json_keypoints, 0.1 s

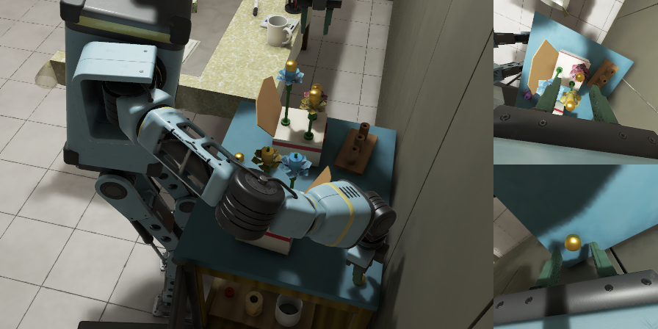R 532 -421 46, 8 -6 -100, 59 81 0, 47. L 443 111 359, 0 0 -100, 100 -10 0, 47. Base. Camera 232 -992 1055, 2 67 -74, 100 -2 1
{"right": {"points": [522.8, -414.0, 165.7, 512.3, -448.3, 46.4, 552.1, -394.3, 46.2]}, "left": {"points": [443.3, 111.0, 479.2, 476.7, 107.2, 359.2, 409.6, 113.8, 359.3]}, "base": [0.0, 0.0, 0.000]}

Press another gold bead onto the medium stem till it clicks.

{"right": {"points": [522.7, -414.1, 166.2, 512.3, -448.4, 46.8, 552.1, -394.4, 46.7]}, "left": {"points": [443.5, 111.0, 478.9, 476.7, 107.2, 358.9, 409.6, 113.8, 359.0]}}
